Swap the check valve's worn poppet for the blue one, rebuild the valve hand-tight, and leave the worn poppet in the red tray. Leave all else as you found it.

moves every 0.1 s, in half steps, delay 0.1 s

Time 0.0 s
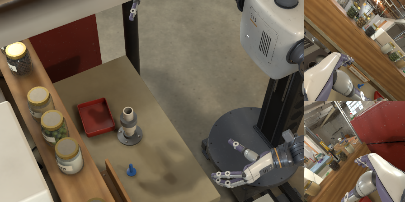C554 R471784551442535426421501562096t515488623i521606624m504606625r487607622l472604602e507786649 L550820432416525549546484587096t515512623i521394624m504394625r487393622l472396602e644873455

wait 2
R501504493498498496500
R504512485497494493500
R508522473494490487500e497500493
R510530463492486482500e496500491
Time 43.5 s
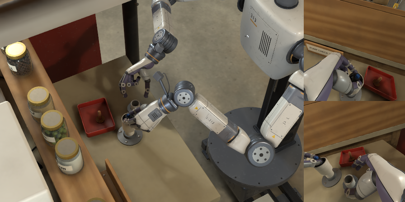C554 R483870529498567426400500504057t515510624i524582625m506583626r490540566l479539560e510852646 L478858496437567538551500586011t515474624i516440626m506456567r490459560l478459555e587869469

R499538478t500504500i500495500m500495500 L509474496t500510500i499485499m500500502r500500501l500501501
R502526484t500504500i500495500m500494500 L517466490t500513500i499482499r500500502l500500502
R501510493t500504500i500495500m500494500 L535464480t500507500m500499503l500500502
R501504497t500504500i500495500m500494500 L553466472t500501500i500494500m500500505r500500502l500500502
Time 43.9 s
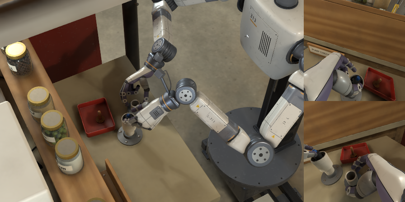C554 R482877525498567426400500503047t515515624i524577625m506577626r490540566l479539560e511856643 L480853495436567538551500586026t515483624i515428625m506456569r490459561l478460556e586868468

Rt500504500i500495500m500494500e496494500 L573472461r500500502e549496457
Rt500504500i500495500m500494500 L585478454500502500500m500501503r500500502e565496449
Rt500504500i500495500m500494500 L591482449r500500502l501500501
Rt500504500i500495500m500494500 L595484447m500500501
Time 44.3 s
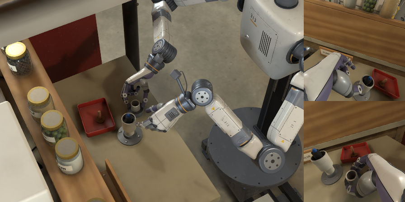C554 R482877525498567426400500503036t515519624i524571625m506570626r490540566l479539560e511856642 L494847487436567538551500586030t515484624i515422625m506456573r490459564l478460558e595867460

Rt500505500i500495500m500494500 L594484450r500501501
R500500500t499500500i500495500m500500499 L594484450499502498500r500501501l500501501
Rt500504499i500499499m500497498 L594484450e598482459
Rt500510498i499497499m500495498r500500498l500500498 L589484450e604476463
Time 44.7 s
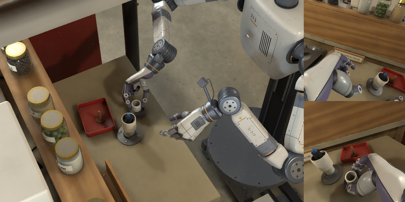C554 R482877525498567426400500503031t515520625i524566626m507566626r490540566l479539560e511856643 L514844477437567538552500586030t515484624i515422625m506456574r490459566l479460559e614866451

R500494500t501514497i499496498m500494498r500500497 L581486455e599476472
R500486500t501511498i499496499m499495499l501500497 L569488463502502499500
R499474498r500500497 L550492474
R498462496r500500497l501501497 L529496483
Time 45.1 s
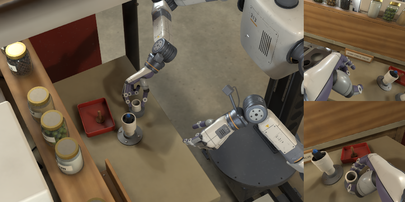C554 R482876525498567426400500503029t515522624i524566625m507566625r490540564l479539558e511855642 L531841467437567539552500585030t515484624i515422625m506456574r490460566l478461559e634862445

R498446490500498500500m500495498r500500497 L512498493
R496430482500496500500 L504500498
R494420472500492500500r500500497l500500498
R491412465501490502500e468458462
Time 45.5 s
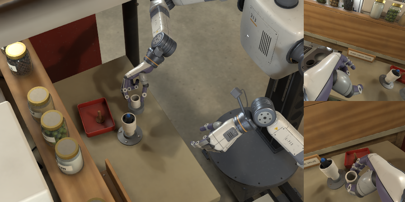C554 R482865523499567426400500502029t515522624i523566625m506566626r490540561l479540555e508852640 L535840465438567539553499585030t515484624i515422625m506456574r490460566l478461559e639860444

R490408458501490502500t500512498i500494499m500494498r500501497l500500498e465452456
R491410454500490500500t500513498l500501498
R490426448500488500500t501514497
R488444442500488500500i499494498m500493498r499501499
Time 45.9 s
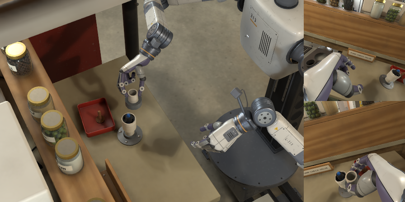C554 R480847514504567426400500494029t515522624i524566625m506566625r491541558l479540552e501843630 L535840465438567539553499585030t515484624i515422625m506456574r490460566l478461559e639860444

R487470440500490500500r499501499l500501499
R488488444500494500500t501513497
R491502456500496500500
R493504470r500501499
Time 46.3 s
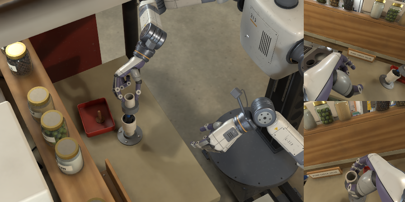C554 R478839502510567427401500487029t515522624i524566625m507566626r490542557l478541551e498839618 L535840465438568539553499585030t515484624i515422625m506456574r490460566l478461559e639860444

R496506486500498500500
hold
hold
hold
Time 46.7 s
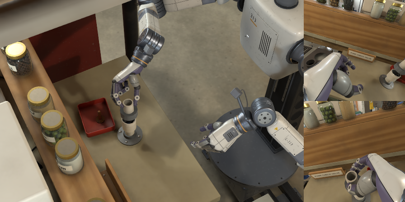C554 R477840498511567427401500485029t515522624i524566625m507566626r490543556l478542551e498839615 L535840465438567539553499585030t515484624i515422625m506456574r490460566l478461559e639860444

R498504501503500501500
R496508502506500504500
R498514501
R500520500
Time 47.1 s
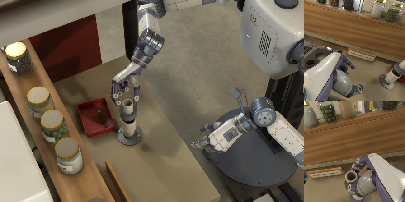C554 R477841499510569429401499485029t515522624i524566625m507566626r490543556l478542551e498839615 L535840465438567539553499585030t515484624i515422625m506456574r490460566l478461559e639860444

R500528500e502508505
R500532500e503510507
R500534500e505514507
R500534500
